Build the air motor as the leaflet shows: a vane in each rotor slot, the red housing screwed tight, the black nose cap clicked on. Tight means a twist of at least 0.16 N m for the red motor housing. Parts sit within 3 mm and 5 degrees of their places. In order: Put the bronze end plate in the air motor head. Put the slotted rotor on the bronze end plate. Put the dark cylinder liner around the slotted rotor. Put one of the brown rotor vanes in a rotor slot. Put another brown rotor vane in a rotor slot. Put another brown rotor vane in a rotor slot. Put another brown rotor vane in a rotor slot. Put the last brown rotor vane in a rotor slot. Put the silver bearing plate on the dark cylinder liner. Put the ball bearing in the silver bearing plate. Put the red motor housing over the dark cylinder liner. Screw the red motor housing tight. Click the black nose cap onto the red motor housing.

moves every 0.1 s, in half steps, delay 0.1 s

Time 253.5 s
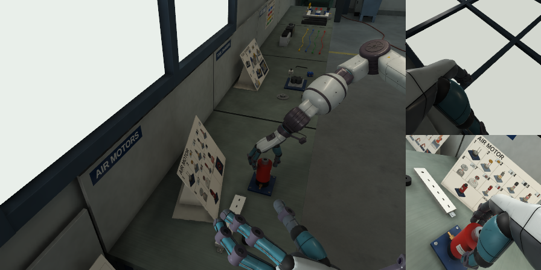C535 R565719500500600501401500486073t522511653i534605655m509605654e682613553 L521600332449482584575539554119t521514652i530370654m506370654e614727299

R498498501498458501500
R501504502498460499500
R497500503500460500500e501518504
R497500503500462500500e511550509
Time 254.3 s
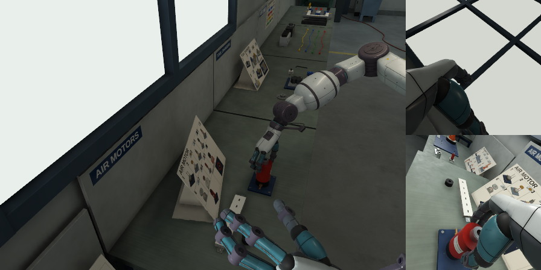C535 R566718500500600500426500433073t522511653i534605655m510605654e681621554 L521599332449482584575540554119t521514652i530370654m506370654e614727299

R498500499500434500500
R498502499499426498500
R498502501501412498500e423524479
R498502501501396498500
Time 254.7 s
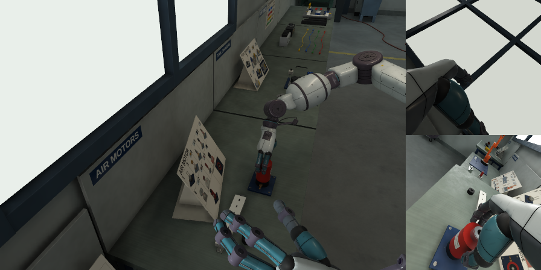C535 R565718500499600500466500406073t522511653i534605655m509605654e671629551 L521599332449482584575539554119t521514652i530370654m506370654e614727299

R498500499501390498500e391510461
R498502499503388497500
R498500499505388496500e392496451
R500502500505388496500e397484447
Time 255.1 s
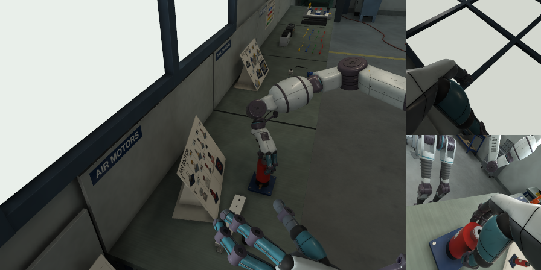C535 R565718500498600498543500410073t522511653i534605655m509605654e651631543 L521600332449482584575539554119t521514652i530370654m506370654e614727299

R498498501505388496500e408472448
R498498501508392498500t500503500i500498500m500498500
R500500500508410498500t500506500i500494500m500494500e446480464
R501500502506434498500t500509500i500491500m500491500
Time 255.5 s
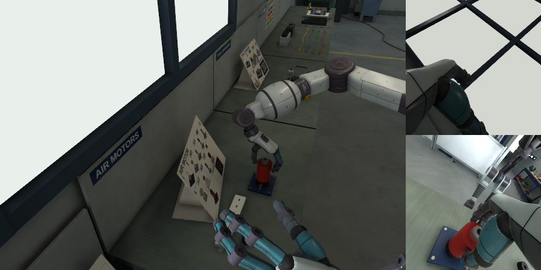C535 R565719499499600498594501466071t522512653i534604655m510604654e637627534 L521600332449482584575539554119t521514652i530370654m506370654e614727299

R499498502506464498500t500510500i500495500m500494500
Rt500506500m499498500
Rt500516498i499494499m499495498
R501500502502500499500t501525495i499488498m499490497
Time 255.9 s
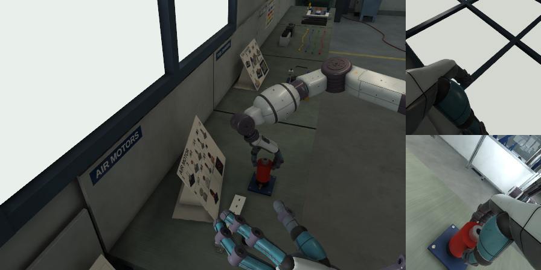C535 R565718500499600500599500488060t522517653i534599655m509598655e635626533 L521600332449482584575539554119t521514652i530370654m506370654e614727299

R501500502500506500500t502526495
R502500501500526500500t502528495i499485498m500487497
R502500501500552500500t502527495e519506513
R502500501500582500500
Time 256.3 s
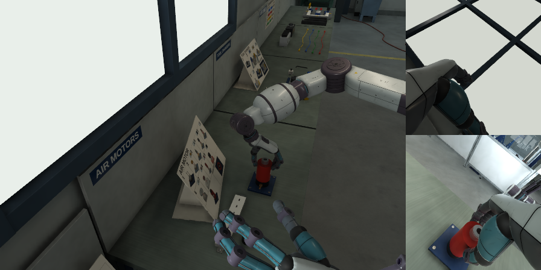C535 R565718500500600500597500476058t521519653i534598654m509597654e637627534 L521600332449482584575539554119t521514652i530370654m506370654e614727299

R502500501498602501500e557512537
R502500501498610501500
R502500501499612502500e587504549
R502500499497612503500
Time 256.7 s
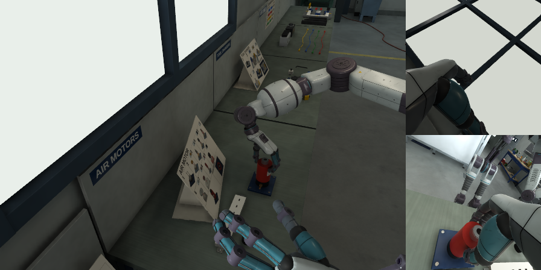C535 R565718500500600501557501418057t520519653i534597654m509596654e650629542 L521600332449482584575539554119t521514652i530370654m506370654e614727299

R504500499497612503500e608496547
R504500499497612503500e611488542
R502500499497608503500
R501500498497594505500t505528495m500488498e589478526
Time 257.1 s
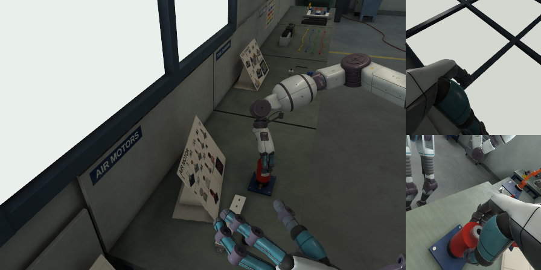C535 R565719500501600501481502402057t520519653i534597654m509596654e670626551 L521599332449482584575540554119t521514652i530370654m506370654e614727299

R501500498497580505500
R501500498497572505500e549462511
R501500496499562502500
R501500496499550502500
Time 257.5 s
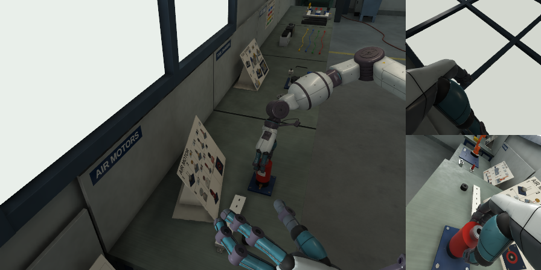C535 R565719501501600501431501428057t521519653i534597654m509596654e679619553 L521600332449482584575539554119t521514652i530370654m506370654e614727299

R501500496499544502500
R501500496499544502500
R502500493499544502500e513488500
R500500494499544502500e518522505
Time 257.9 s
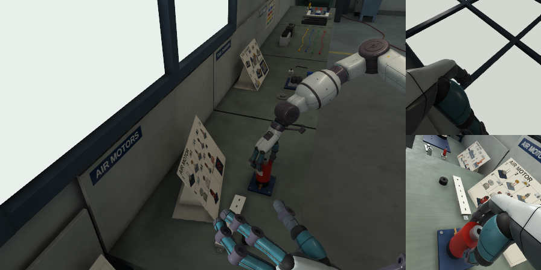C535 R565719501501600500411501454057t520519653i534597654m509596654e682613553 L521599332449482584575540554119t521514652i530370654m506370654e614727299

R500500494499546502500e526546509
R500500494501548502500e523558508
R498500494501548502500e521562506
R498500494501554502500t507528495i498486498
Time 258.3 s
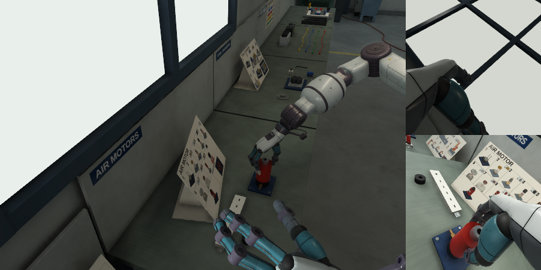C535 R565719500501600500401501486057t520519653i534597654m509596654e686623555 L521599332449482584575540554119t521514652i530370654m506370654e614727299

R498500494499566502500
R498500494501576504500
R498500494501586504500
R496500495501600502500e420522482
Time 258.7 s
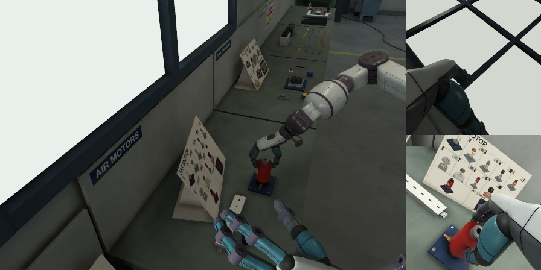C535 R566719501500600500406501534057t521519653i534597654m509596654e681630554 L521599332449482584575540554119t521514652i530370654m506370654e614727299

R496500495501608502500
R494500493502610501500e383516464
R494500495502612499500e379510456
R494500495502612499500
